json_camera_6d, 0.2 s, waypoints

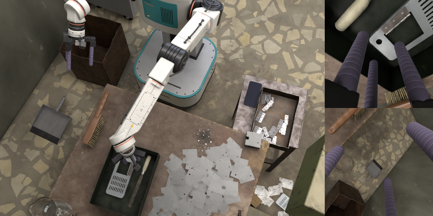R -383 -199 1544, -14 86 48, -24 44 -86, 115. L -141 225 1588, 6 41 91, -74 63 -23, 52. Camera 2361, -7 -37 -93
{"right": {"position": [-0.383, -0.199, 1.544], "rotation": [0.959, 0.241, -0.146, -0.243, 0.441, -0.864], "gripper": 0.115}, "left": {"position": [-0.141, 0.225, 1.588], "rotation": [0.672, 0.658, -0.340, -0.738, 0.634, -0.231], "gripper": 0.052}}

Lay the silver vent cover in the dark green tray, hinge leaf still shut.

{"right": {"position": [-0.383, -0.199, 1.544], "rotation": [0.959, 0.241, -0.147, -0.243, 0.440, -0.864], "gripper": 0.115}, "left": {"position": [-0.143, 0.209, 1.549], "rotation": [0.672, 0.652, -0.351, -0.739, 0.620, -0.264], "gripper": 0.052}}
